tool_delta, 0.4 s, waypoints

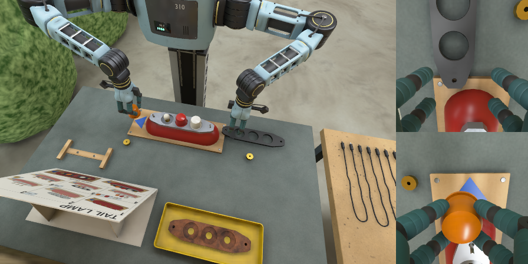R -255 623 500, -1 100 0, 21 0 98, 23, tips 19 -20 130, 19 19 130, -19 18 130, -19 -19 130. L 160 650 447, -3 100 1, -21 0 -98, 58, tips 18 37 131, 19 -37 131, -19 -37 131, -19 37 131. Base. Camera 1570, 1 85 53, 100 -1 0

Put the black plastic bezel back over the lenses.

R399510467500499500485t499508498i500487496m500489496r500513496 L589487552500499500501t500500500i500499500m500499500r500501500 B500500500
